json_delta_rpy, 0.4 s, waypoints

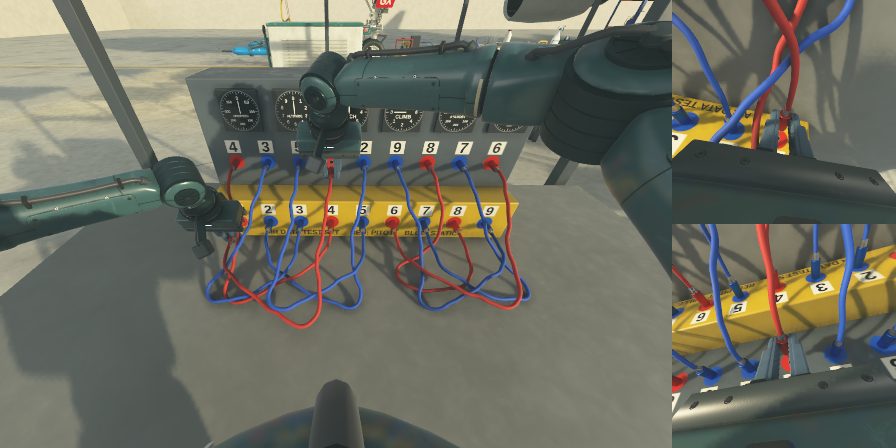R 607 12 182, 44 -1 -90, 1 100 0, 14. L 542 238 56, 42 -1 -91, 2 100 0, 14. Base. Head 0 40. Camera 114 0 444, 77 0 -64, 0 -100 0

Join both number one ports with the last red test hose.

{"right": {"position": {"x": 19.3, "y": -0.2, "z": -0.3}, "grip": 0.00}, "left": {"position": {"x": 19.5, "y": -1.0, "z": -0.5}, "rotation": {"roll": 0.0, "pitch": 0.2, "yaw": -0.1}, "grip": 0.01}, "base": {"forward": 0.0, "left": -0.2, "turn_left": 0.0}, "head": {"pan": -0.1, "tilt": 0.0}}
